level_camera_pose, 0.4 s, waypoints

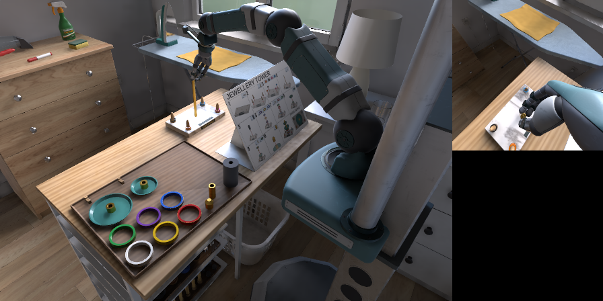R -136 503 1150, -52 80 -28, 40 53 75, 8, tips 11 35 124, 23 55 124, 7 61 125. Base. Camera 1534, 0 61 79, 100 0 0
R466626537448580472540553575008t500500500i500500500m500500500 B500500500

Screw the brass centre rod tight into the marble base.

R465626537435575506576565505000t506516495i499497499m499492497
